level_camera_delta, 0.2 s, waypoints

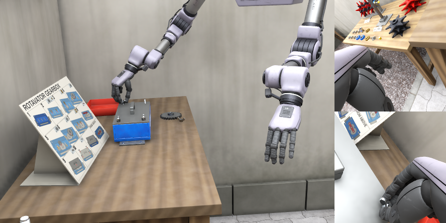R -227 446 1681, 0 100 0, -87 0 -50, 10, tips 15 31 125, 21 55 126, 5 57 126, -11 40 66, -27 38 59. L 300 452 1035, 0 100 0, 55 0 83, 96, tips 15 12 123, 26 -105 124, 5 -106 125, -16 -106 122, -40 -102 103. Base. Camera 1369, -2 29 96, 100 5 0

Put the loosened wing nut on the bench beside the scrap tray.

R500500500500500500490t501516496i500496498m500496498r500500498l500500498 L500500500 B500500500
